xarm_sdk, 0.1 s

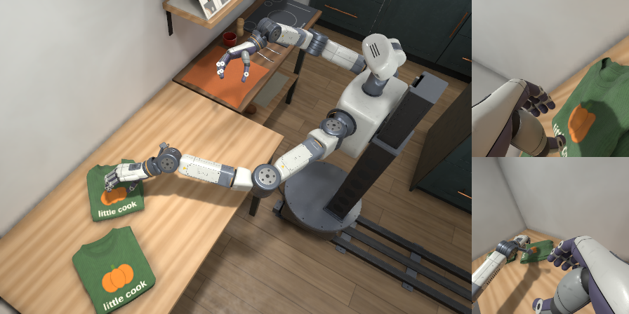R 445 371 1112, -43 70 -57, 79 60 13, 62, tips 15 8 124, 21 86 125, 4 85 125, -13 86 122, -28 88 109. L 511 879 890, 13 52 -84, -73 -53 -44, 44, tips 15 -17 124, 21 -76 125, 4 -77 125, -12 -78 122, -27 -80 109. Base. Camera -101 1078 1917, 32 -46 -83, -76 -65 7
right.set_servo_cartesian([445.0, 371.1, 1112.1, 167.4, -54.2, 137.1])
right.set_gripper_position(553)
right.move_thumb(14.9, 8.0, 124.3)
right.move_index(20.6, 85.8, 125.3)
right.move_middle(4.4, 85.1, 125.1)
right.move_ring(-12.5, 85.7, 122.0)
right.move_little(-27.7, 88.1, 108.9)
left.set_servo_cartesian([511.3, 878.7, 890.2, -152.4, 18.1, -44.7])
left.set_gripper_position(392)
left.move_thumb(15.2, -17.4, 124.5)
left.move_index(21.1, -76.0, 125.3)
left.move_middle(4.2, -77.3, 125.2)
left.move_ring(-12.2, -78.3, 121.7)
left.move_little(-27.4, -80.5, 109.4)
base.move(0.0, 0.0, 0.0)

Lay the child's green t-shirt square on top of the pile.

right.set_gripper_position(555)
right.move_thumb(15.1, 7.6, 124.3)
right.move_index(20.5, 85.9, 125.3)
right.move_little(-27.4, 87.9, 108.9)
left.set_servo_cartesian([507.2, 883.8, 890.4, -153.3, 23.3, -50.6])
left.set_gripper_position(416)
left.move_thumb(15.2, -15.3, 124.5)
left.move_index(21.1, -77.8, 125.3)
left.move_middle(4.3, -77.1, 125.2)
left.move_ring(-12.3, -77.8, 121.7)
left.move_little(-27.2, -80.3, 109.4)
